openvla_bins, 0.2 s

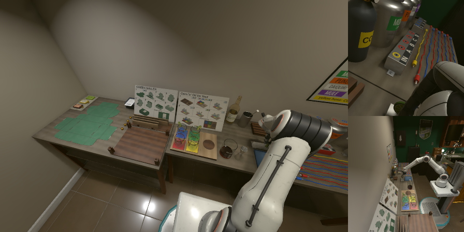R 719 202 881, 7 60 80, 97 16 -21, 0, tips 21 52 177, 23 77 179, 9 62 105, -14 58 93, -31 56 84. Base. Camera 817, 0 -72 -69

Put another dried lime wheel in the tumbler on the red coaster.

128 127 127 128 128 128 0 128 127 127 128 128 128 128 128 128 128 128 128 128 128 128 128 128 128
